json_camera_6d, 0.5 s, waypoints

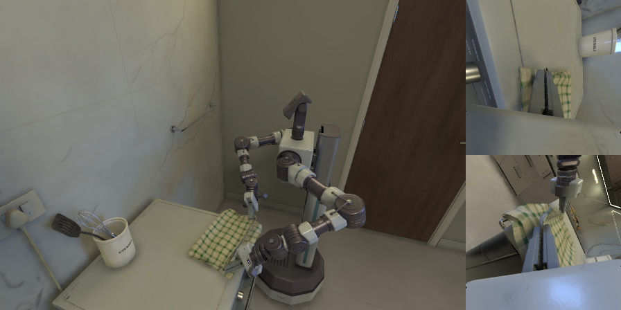R 87 322 1063, -9 65 -75, -34 -73 -59, 4. L -34 449 850, -86 48 18, -46 -88 14, 2. Camera 1683, -1 -88 -48
{"right": {"position": [0.087, 0.322, 1.063], "rotation": [0.938, -0.202, -0.281, -0.335, -0.731, -0.594], "gripper": 0.004}, "left": {"position": [-0.034, 0.449, 0.850], "rotation": [-0.222, -0.037, -0.974, -0.458, -0.878, 0.137], "gripper": 0.002}}

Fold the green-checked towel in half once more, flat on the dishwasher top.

{"right": {"position": [0.089, 0.321, 1.059], "rotation": [0.943, -0.199, -0.265, -0.323, -0.733, -0.598], "gripper": 0.000}, "left": {"position": [-0.036, 0.448, 0.847], "rotation": [-0.221, -0.037, -0.975, -0.443, -0.887, 0.134], "gripper": 0.000}}
